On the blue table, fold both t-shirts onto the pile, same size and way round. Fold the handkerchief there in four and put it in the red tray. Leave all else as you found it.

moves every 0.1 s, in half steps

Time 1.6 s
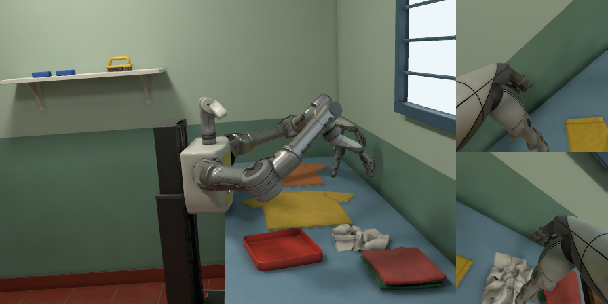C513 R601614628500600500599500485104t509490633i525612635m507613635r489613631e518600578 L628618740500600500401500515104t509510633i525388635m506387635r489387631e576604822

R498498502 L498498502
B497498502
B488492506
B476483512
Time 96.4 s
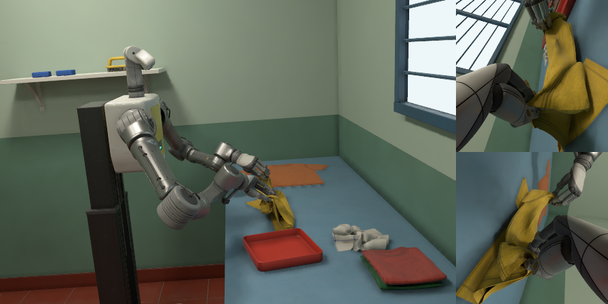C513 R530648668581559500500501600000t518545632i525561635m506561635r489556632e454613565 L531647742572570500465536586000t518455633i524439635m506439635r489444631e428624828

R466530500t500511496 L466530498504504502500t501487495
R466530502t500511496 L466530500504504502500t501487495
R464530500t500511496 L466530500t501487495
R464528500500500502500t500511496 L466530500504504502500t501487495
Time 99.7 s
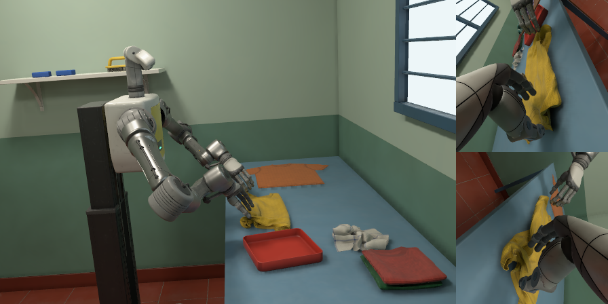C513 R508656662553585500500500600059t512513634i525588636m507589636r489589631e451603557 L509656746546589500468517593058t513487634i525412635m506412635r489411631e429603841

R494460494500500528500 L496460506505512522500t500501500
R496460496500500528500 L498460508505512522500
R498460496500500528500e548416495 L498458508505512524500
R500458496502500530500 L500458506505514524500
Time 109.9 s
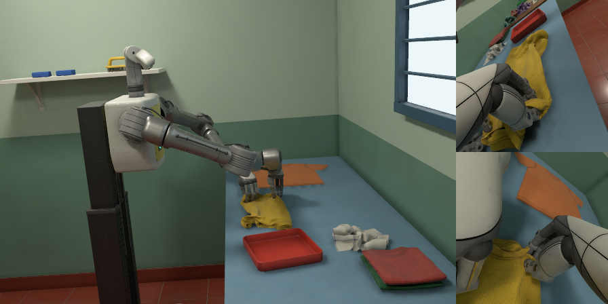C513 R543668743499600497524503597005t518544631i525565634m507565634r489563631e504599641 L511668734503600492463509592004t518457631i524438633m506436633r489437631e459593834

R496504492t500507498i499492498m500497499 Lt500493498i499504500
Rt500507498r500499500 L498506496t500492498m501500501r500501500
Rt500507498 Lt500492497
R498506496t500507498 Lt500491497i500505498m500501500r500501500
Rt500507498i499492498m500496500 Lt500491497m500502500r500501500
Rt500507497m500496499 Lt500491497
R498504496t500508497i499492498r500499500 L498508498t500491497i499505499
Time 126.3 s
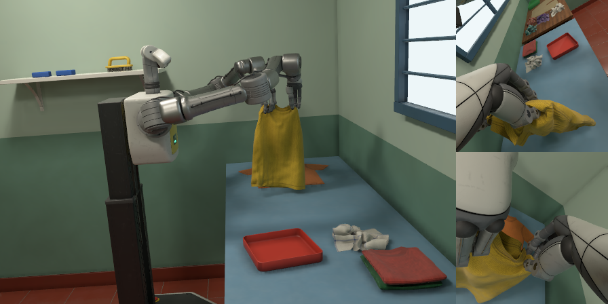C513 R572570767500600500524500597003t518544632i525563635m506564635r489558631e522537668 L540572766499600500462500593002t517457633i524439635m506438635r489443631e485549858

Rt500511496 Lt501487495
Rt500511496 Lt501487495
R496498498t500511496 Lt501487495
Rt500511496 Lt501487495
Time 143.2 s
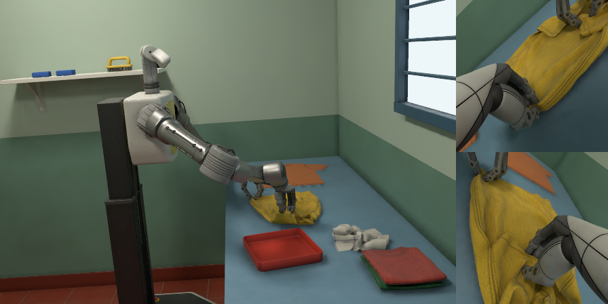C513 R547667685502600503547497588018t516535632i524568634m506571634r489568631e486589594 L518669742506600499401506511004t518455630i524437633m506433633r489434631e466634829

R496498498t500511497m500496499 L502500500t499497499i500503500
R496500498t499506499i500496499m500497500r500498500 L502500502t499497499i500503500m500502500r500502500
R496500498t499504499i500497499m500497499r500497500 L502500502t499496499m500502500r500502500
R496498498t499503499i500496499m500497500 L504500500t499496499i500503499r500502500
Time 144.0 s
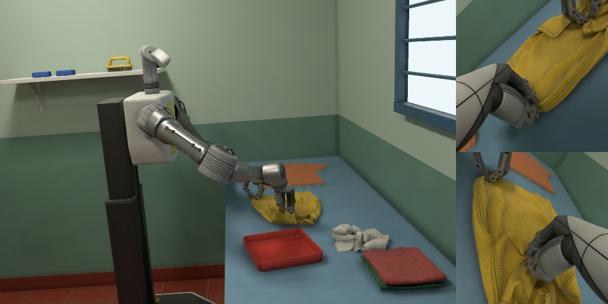C513 R546667684502600503547497588001t518546631i524562634m506564634r489562631e485588593 L519668742505600499401506511000t518454631i524439633m506439633r489438631e467634829

Rt499505499i499494499 Lt500494498i500505499
Rt500506498i500493498m500497499r500498500 Lt500494498i500505499m500501500
Rt500507498r500498500 Lt500493498i500505499r500501500
Rt500508497 Lt500493498
Rt500508498i499493498m500498500 Lt500492497i499506498m500501500r500501500
Rt500508497i499492498r500499500 Lt500492497m500502500r500501500
Rt500508497 Lt500492497
Rt500509497i498491497m500497499r500498500 Lt500492497
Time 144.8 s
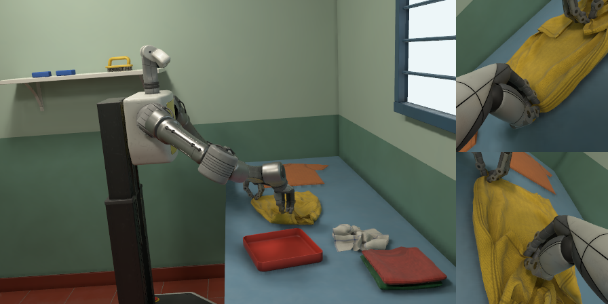C513 R546667683502600503547497588000t518546632i525561635m506561634r489558631e485588592 L520668742506600499401506511000t518454631i524440634m506440634r489441631e467634829

Rt500509497 Lt500492497r500501500
Rt500509497m500497499 Lt500492497i499507498
R498492500t500510496i499491497r500499500 L498500502t500492497
R498482500t500510496 L498496502t500491497
R496470498t500510496 L498494502500500502500t500491497
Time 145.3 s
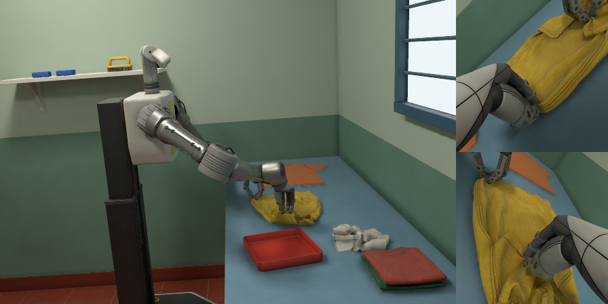C513 R546665683502600503547497588000t518546632i525561635m506560634r489557631e485587592 L519668742505600499401505511000t518454632i524440634m506440634r489442631e467634829

R494462498502498500500t500510496m500497499r500499500 L496490500t500491497m500502500r500501500
R490458495t500510496 L496488500500500502500t500491497
R486458493t500510496 L496488500500500502500t500491497
R481460491498498502500t500510496i498490496 L496490502500500502500t500490496i499508497m500502499
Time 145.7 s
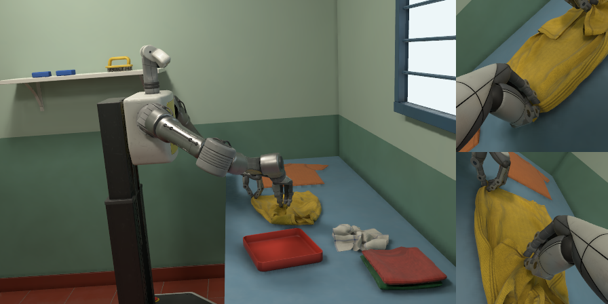C513 R544656682502600503546496588000t518546632i525561635m507559634r489556631e484582589 L519666742503600499401504511000t518454632i524439635m506441634r489443631e468634829

R477460489498496502500t500510496 L494490502500500502500t500490496r500501500
R469462488t500510496 L494492500t500490496
R463466486498496500500t500510496 L494494500502500502500t500490496
R457468483498496502500t500510496 L492494500t500490496
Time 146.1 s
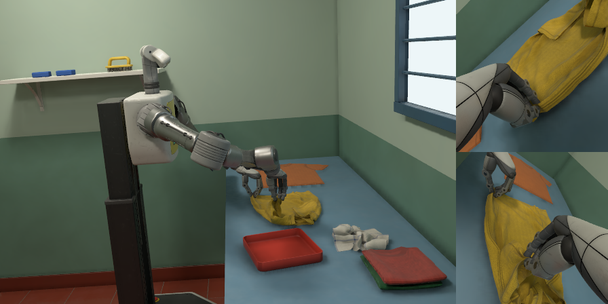C513 R537649678502600502544498590000t518546632i525561635m507559634r489556631e480575585 L518665742502600500401502511000t518454632i525439635m506441634r489444631e468634828

R455470483498496502500t500510496 L492494500500500502500t500490496
R453474485498496502500t500510496 L492496500500500502500t500490496
R451478485498496502500t500510496 L492496502500500502500t500490496
R451484485498496502500t500510496 Lt500490496
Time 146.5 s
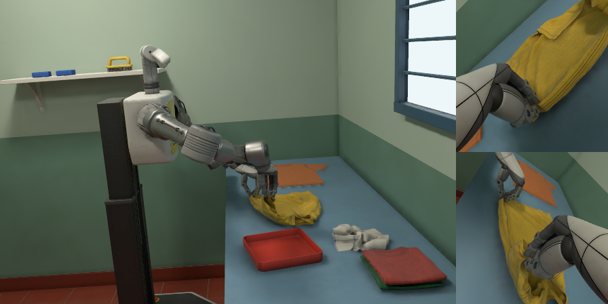C513 R528644674501600501541499591000t518546632i525561635m507559634r489556631e474569580 L517664742501600500401501511000t518454632i525439635m506441634r489444631e468634828

R451490487498496500500t500510496 L494498500500500502500t500490496
R453496489500496498500t500510496 L492498500t500490496
R454500491500494494500t500510496 L492498500t500490496
R452504491498494492500t500510496 L492500500t500490496
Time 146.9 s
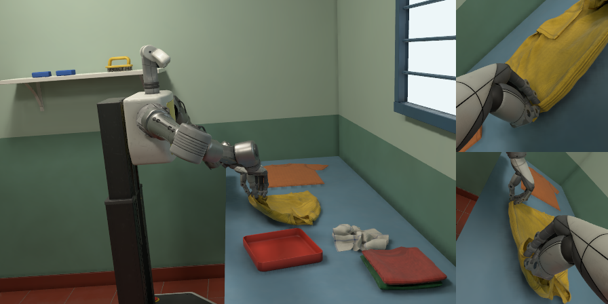C513 R518643672504600500538498592000t518546632i525561635m507559634r489556631e467567576 L515664741500600500401500511000t518454632i525439635m506441634r489444631e468634828

R452506491498494492500t500510496 L492500500t500490496
R458508492500496492500t500510496e469498488 L492498502t500490496
R466510496500496492500t500510496e490476495 L494498502t500490496
R466512496498496494500t500510496e512448501 L494498502t500490496
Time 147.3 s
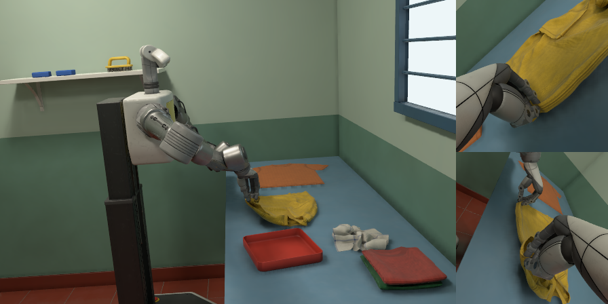C513 R510645670510599500535496594000t518546632i525561635m507559634r489556631e460565574 L514664741500600500401500511000t518454632i525439635m506441634r489444631e467634828

R458514494498496494500t500510496e506452502 L494500502t500490496
R450518493500494494500t500510496e490476497 L492500502t500490496
R452520493500494492500t500510496e482498493 L492498500t500490496e504498500
R458520496500496494500t500510496e482512497 L492498500t500490496
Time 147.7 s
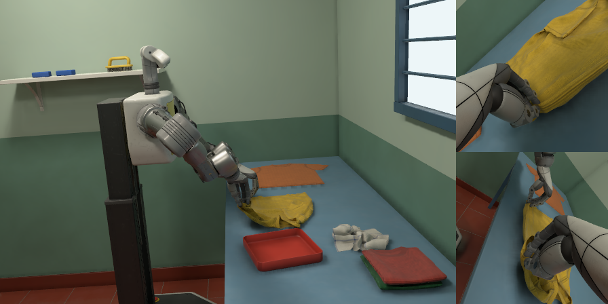C513 R501649668516599500532495595000t518546632i525561635m507559634r489556631e459559573 L513664741500600500401500511000t518454632i525439635m506441634r489444631e467635827

R470518496500496496500t500510496e486516493 L494498502t500490496
R480514499t500510496e492510498 Lt500490496
R490506501500498498500t500510496 Lt500490496
R496500502t500510496 Lt500490496
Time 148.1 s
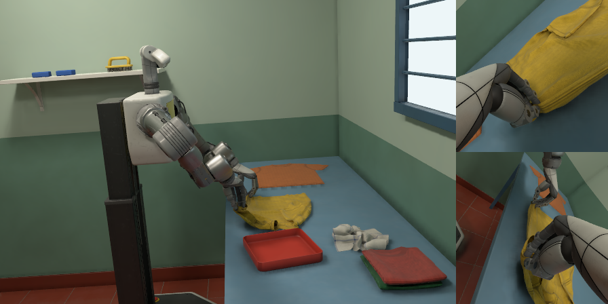C513 R498652668517599501530494595000t518546632i525561635m507559634r489556631e456562572 L513664741500600500401500511000t518454632i525439635m506441634r489444631e467635828

Rt500510496 Lt500490496
Rt500510496 Lt500490496
Rt500510496 Lt500490496
Rt500510496 Lt500490496
Rt500510496 Lt500490496
Rt500510496 Lt500490496
Rt500510496 Lt500490496
Rt500510496 Lt500490496
Rt500510496 Lt500490496
Rt500510496 Lt500490496
R500494502498502500500t500510496 L500498502t500490496
R506488502t500510496 L502494502500500502500t500490496
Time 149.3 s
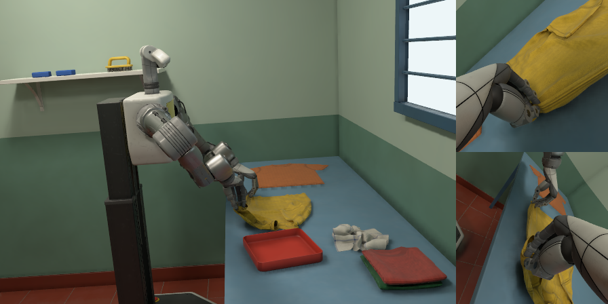C513 R498651667517599500530495595000t518546632i525561635m507559634r489556631e456561572 L513664741499600500401500511000t518454632i525439635m506441634r489444631e467635828

R514482501500504502500t500510496e516476507 L508488502500500506500t500490496
R520474501502506506500t500510496e522464507 L512482501500500508500t500490496
R526468502500508506500t500510496e524460507 L516478499500500508500t500490496
R530466502500510506500t500510496e527460514 L518478499501500510500t500490496
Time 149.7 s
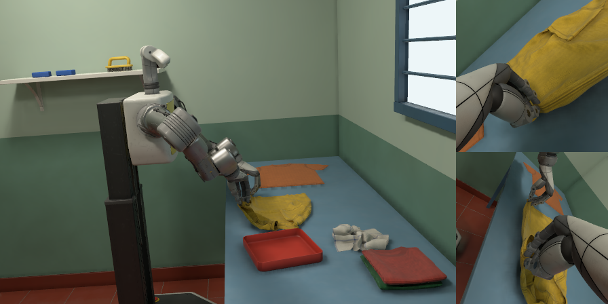C513 R503646667514599500535495594000t518546632i525561635m507559634r489556631e460555573 L516660741494600500401494511000t518454632i525439635m506441634r489444631e471633827

R534466502500510508500t500510496e525464512 L522478501501500512500t500490496
R538470500502510508500t500510496e525466514 L522480501499500512500t500490496
R540474500502512508500t500510496e525468512 L524482501499500512500t500490496
R542474501500514506500t500510496 L526484500501500514500t500490496
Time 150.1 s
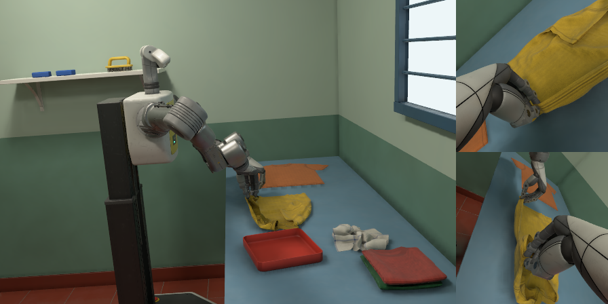C513 R512640667507600500543497590000t518546632i525561635m507559634r489556631e464548576 L520657741484599500402484511000t518454632i525440635m506441634r489444631e477630825

R544476499500516506500t500510496 L530486500501500516500t500490496
R546478499500516506500t500510496 L530486500499500516500t500490496
R546484499500516508500t500510496 L530490502499500514500t500490496
R546488501500516508500t500510496 L528492502501500514500t500490496
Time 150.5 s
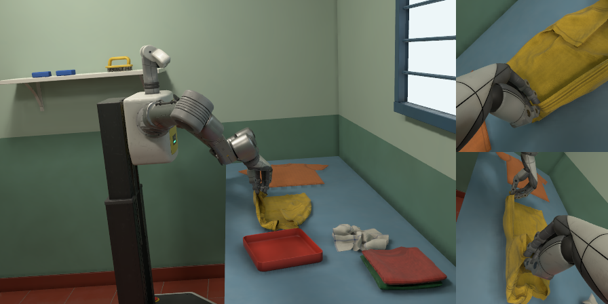C513 R522637667501600499553500585000t518546632i525561635m507559634r489556631e470543579 L527655741472596500404472511000t518454632i525440635m506441634r489444631e483627822

R544496501500514504500t500510496 L526496502501500514500t500490496
R542504499500512500500t500510496 L522500499499500512500t500490496
R540514498500512498500t500510496 L520504499499498510500t500490496
R538522498500512498500t500510496 L518506499499498510500t500490496
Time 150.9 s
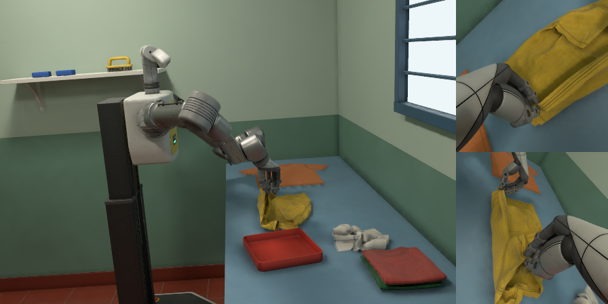C513 R531639667500600499561500579000t518546632i525561635m507559634r489556631e475544581 L531655740463593500407464510000t518454632i525440635m506441634r489444631e487624820

R538528500500512500500t500510496 L518510501499500512500t500490496
R538530500500512500500t500510496 L518512501499500512500t500490496
R538532500500512498500t500510496 L516512501499500510500t500490496
R536532498500512498500t500510496 L516512501499500510500t500490496
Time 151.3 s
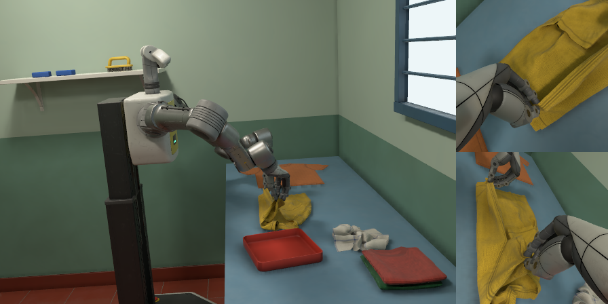C513 R540646666500600500568501573000t518546632i525561635m507559634r489556631e480551583 L535658740455589500411456510000t518454632i525440635m506441634r489444631e489623817

R536530498500512498500t500510496 L516512501501500510500t500490496
R536528500500510498500t500510496 L516512501502500508500t500490496
R536530500500508498500t500510496 L514512499500500508500t500490496
R534530500498510498500t500510496 L514512499500500508500t500490496
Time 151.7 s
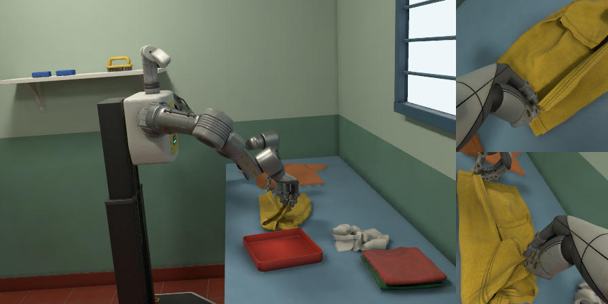C513 R548652666500600500573500568000t518546632i525561635m507559634r489556631e484558586 L538661740449586500415449510000t518454632i525440635m506441634r489444631e492622815

R534530500498510498500t500510496 L514512501500500508500t500490496
R532530500500510500500t500510496 L514514503500500508500t500490496
R532528502500508500500t500510496e521524517 L512514503500500508500t500490496
R526528502500506498500t500510496e519526517 L512512501500500506500t500490496
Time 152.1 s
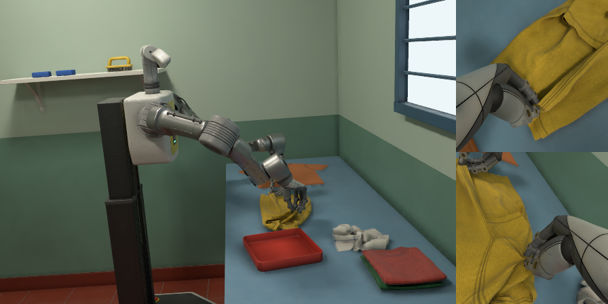C513 R555659666500600499577501564000t518546632i525561635m507559634r489556631e488564589 L541664740443582500418444511000t518454632i525440635m506441634r489444631e494621812

R520522501500506498500t500510496 L508510500500500504500t500490496
R514514501t500510496 L504508500500500504500t500490496
R508506500t500510496 L502504502t500490496
R502502502500502498500t500510496 Lt500490496
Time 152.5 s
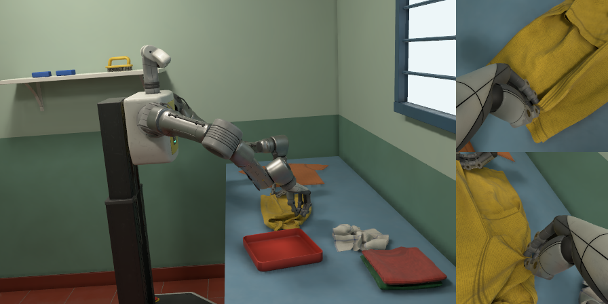C513 R558662666500600500579500562000t518546632i525561635m507559634r489556631e490568591 L543665740441581500420442511000t518454632i525440635m506441634r489444631e495621811

Rt500510496 Lt500490496
R496498502t500510496 Lt500490496
Rt500510496 Lt500490496
Rt500510496 Lt500490496
R500498502t500509497i499492497m500499500r500501500 L500498502t500492497i499507498r500499500
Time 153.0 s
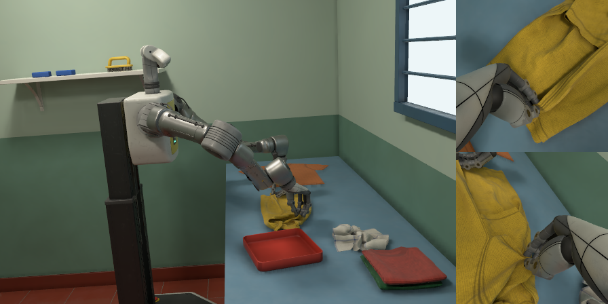C513 R558663666501600500579500561000t518546632i525561635m507559634r489556631e489569591 L543665740441581500419442511000t518454632i525440635m506441634r489444631e495621811

R502498502t499500500i499499499m500504501r500507501 L506498502t499501499i500500499m500496500r499493500
R502498504t497488501i500508500m500511501r500513501 L512498501t497513501i500491500m500489501r499487500
R502498504t497482502i500513500m500514501r500517500 L514498501t497518502i500487500m500486501r500490499
R504498504t497482502 L512498501t497517502i500487501m500489501r500489500
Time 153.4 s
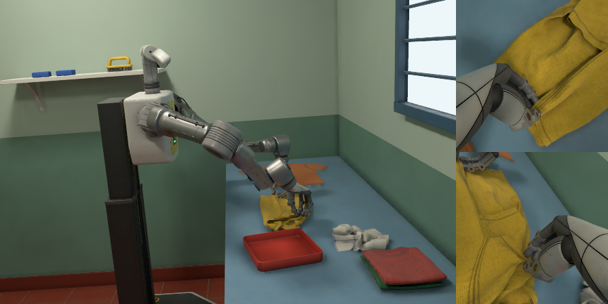C513 R559663666501600500579500561014t516537633i525567635m507568635r489568632e490569591 L545665740441581500419442511015t516463633i525433634m506432635r488433631e496620810

Rt498490501 L512498501i500494501r500493500
R502496504r500502500 L512498501m500496501
R502498504 L514498503m500496501
R504498504 L514498503m500496501r500499500
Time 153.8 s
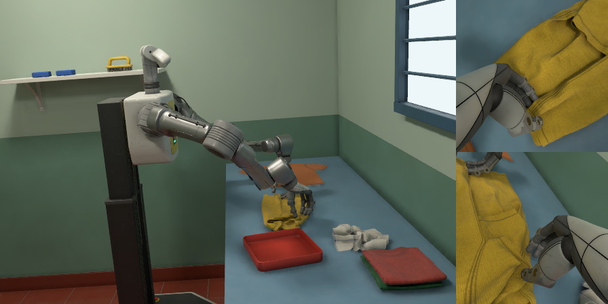C513 R560662667501600500579500561030t515527634i525574635m507574635r489574631e490569592 L548665740441581500419442511029t515473634i525427635m506428635r488426631e497619809

R504498504 L512498501m500496501
R504498504t500501500 L512498501
R502498504 L512498501
R502498502 L510500501m500497501
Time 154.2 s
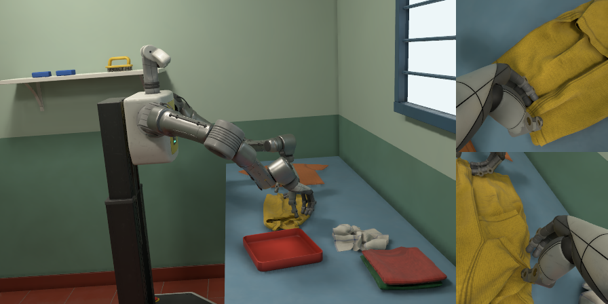C513 R561662667501600500579500561030t515528634i525574635m507574635r489574631e491569592 L551665740441581500419442511030t515473634i525427635m506426635r488426631e499618807

R500498502 L502500502
R498492502500498500500 L498496502498502496500
R502480502500494502500 L506484500497506490500
R506464500500490502500 L514468499493510482500
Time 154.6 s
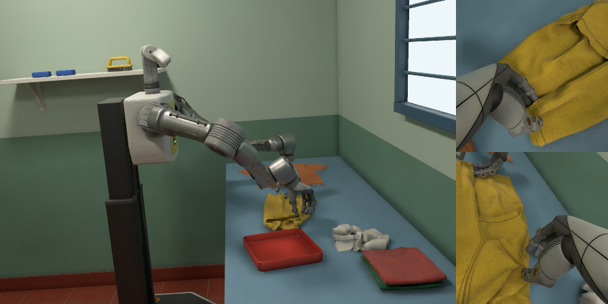C513 R561661667500600500578500563030t515528634i525574635m507574635r489574631e492566593 L553664739444583500418445513031t515473634i525427635m506424636r488426631e499617808

R508448498500486500500 L512452497489514477500m500501500
R506444494500486500500 L504448494489518477500
R505456490500486500500 L495452488491522479500m500502500
R505470488500486502500 L487460479493526484500
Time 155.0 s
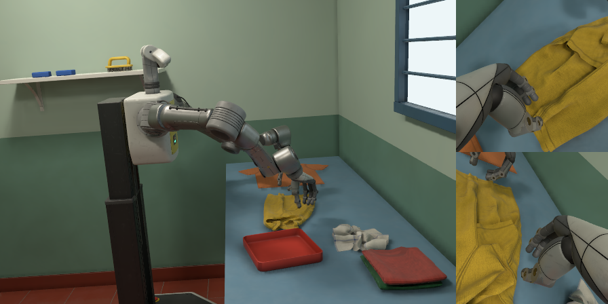C513 R563651666500600500571500570030t515528634i525574635m507574635r489574631e494553594 L555654738459591501412460527031t515473634i525427635m506425636r488426631e498616812

R507478480498486502500 L480466471493528488500e508488506
R508482474498486500500 L472466462493528490500
R506484470500486500500 L465468454493530490500
R506486468500488500500 L461470448493530490500
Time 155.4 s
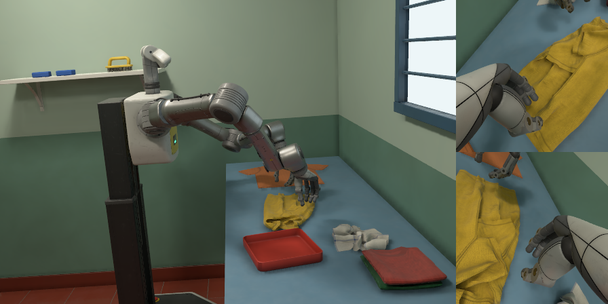C513 R565648660500600500563500578030t515528634i525574635m507574635r489574631e497539600 L550648730468595504417470547031t515473634i525427635m506426636r488426631e499614813

R508484464498488500500e536430566 L459474445493528490500
R506486466498488500500e525460546 L459478443493528490500
R500492468500486500500e509492515 L461484442495530490500
R498498472500486502500e502512498 L465490442495528490500
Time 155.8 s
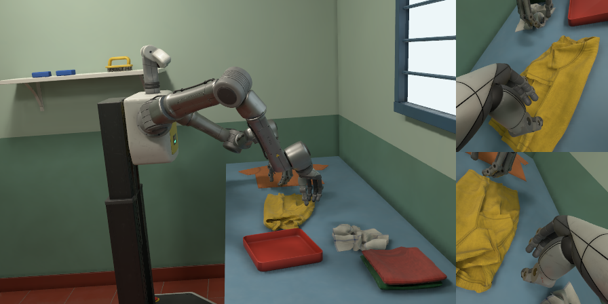C513 R567645653501600500556500583030t515528634i525574635m507574635r489574631e500530607 L543643717477597506427478565031t515473634i525427635m506426636r488426631e501614808

R498500474496488504500e502516496 L469494442496526492500
R495500478492490504500e504514498 L469498444500522496500
R495498482492490504500e504512500 L471498444502522498500
R495498482492488506500e508512504 L471500442502522496500
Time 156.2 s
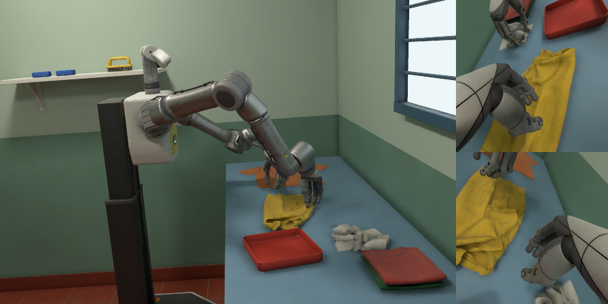C513 R567645648498600496548505587030t515528634i525574635m507574635r489574631e500532605 L537643705482598510439481577031t515473634i525427635m506426636r488426631e504614800

R495498482492488506500e508508506 L474500440502520496500
R493500482492490504500e510506509 L474500438502520496500
R493500484492490504500e508506506 L474502436502522498500
R491500485492488506500e510510507 L474504436502522496500
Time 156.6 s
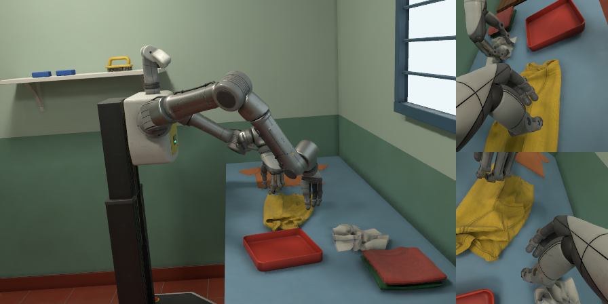C513 R566646643496599489541511591030t515528634i525574635m507574635r489574631e500532606 L532644691487598515452481585031t515473634i525427635m506426636r488426631e507612789

R491500487490488505500e510506509 L474506434502520496500
R489502487490490503500e508504508 L476508436502520496500
R491500489492492504500e508504508 L477508441502518496500
R490500491494492504500e506508504 L481506451500516498500
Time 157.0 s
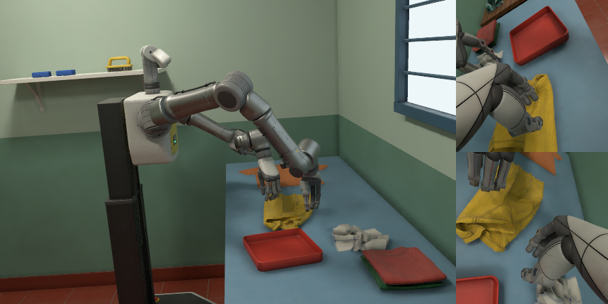C513 R564646640494598482533519592030t515528634i525574635m507574635r489574631e501533607 L528646678492598519464479591031t515473634i525427635m506426636r488426631e508610776

R492498496496494502500e506506504 L484504465500512498500
R494498498498496502500e504508502 L491502477500506498500
R496498502 L495500490
hold
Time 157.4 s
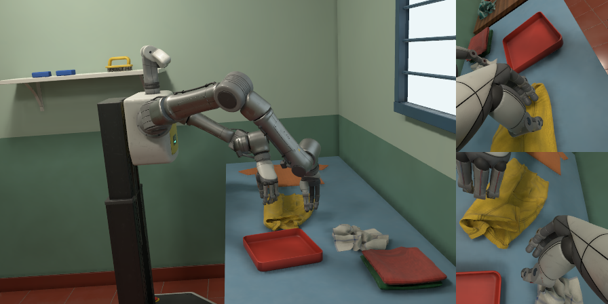C513 R563646638493598480530521593030t515528634i525574635m507574635r489574631e501533607 L526647672494598520469479593031t515473634i525427635m506426636r488426631e509609771

hold
hold
R499496510t500497500i500502500m500503500r500503500 L492498504
R503496520502498498500t499494500i500506500m500506500r500506500e506516500 L486500503500502500500
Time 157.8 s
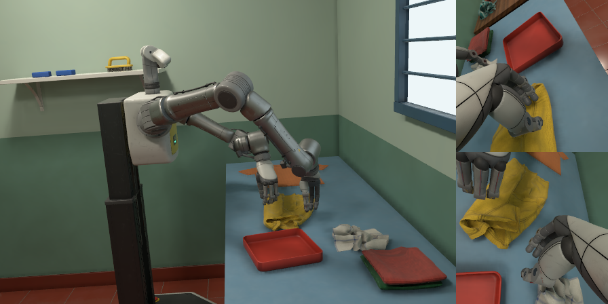C513 R563646639493598480530521593030t515528634i525574635m507574635r489575631e501533607 L526647672494598520469479593031t515473634i525427635m506426636r488426631e508609771

R504494534504496498500e506522498 L478502503
R505494542506496498500e506524498 L472502502
R505494552506496498500e508528500 L464502502
R505494558508494496500e508530500 L464502504
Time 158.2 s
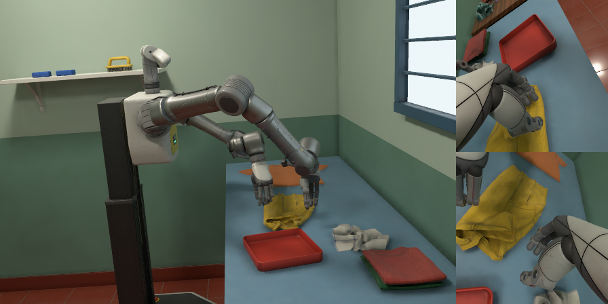C513 R565646647495599484527517595041t514522634i525580635m507579635r489580631e502537606 L520647672494598520470479593031t515473634i525427635m506426636r488426631e507611771

R502494560508494496500e510536501 L466504504
R503496558508494496500e510532503 L468504504
R501498556508494498500e512530507 L472504502
R499496558508494498500e513524511 L478502501
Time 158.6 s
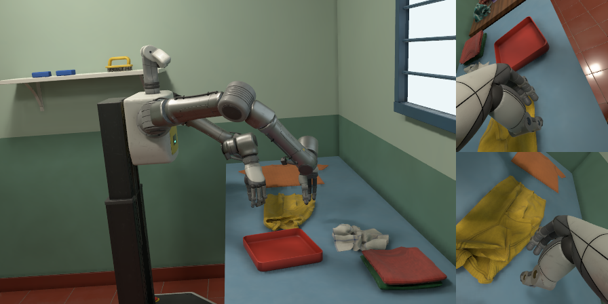C513 R566645660497599489523511597041t514522634i525580635m507580635r489580631e503542607 L514649672494598520470479593031t515473634i525427635m506426636r488426631e506614772

R497498558508494498500e515518515 L482502501
R497500558508494496500 L486504503
R495504556508494496500 L488504503
R493510554506494498500 L490504501
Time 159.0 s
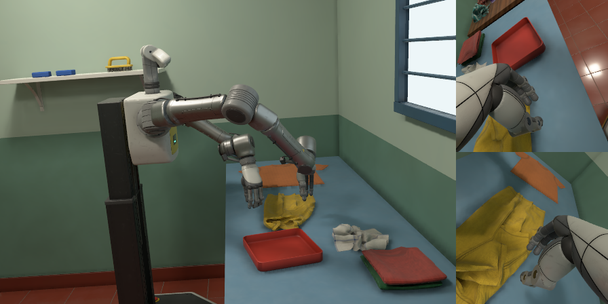C513 R565646672499600495519505598041t514522634i525580635m507580635r489580631e506545609 L511650672494598520470479593031t515473634i525427635m506426636r488426631e505615772

R489516553506494498500 L492504502
R485518555506494498500 L492504502
R481524555506494498500 L494502502
R479526551506494498500 L494502502
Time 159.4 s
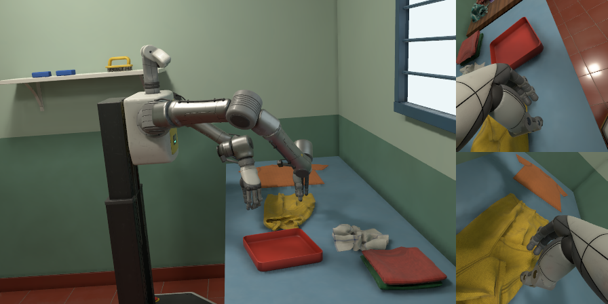C513 R562650683500600499514501599041t514522634i525580635m507580635r489580631e509550613 L510651672494598520470479593031t515473634i525427635m506426636r488426631e504616772

R481526545506494498500 L496502502
R482524541506496498500 L496502502
R484518531
R487512521502498500500
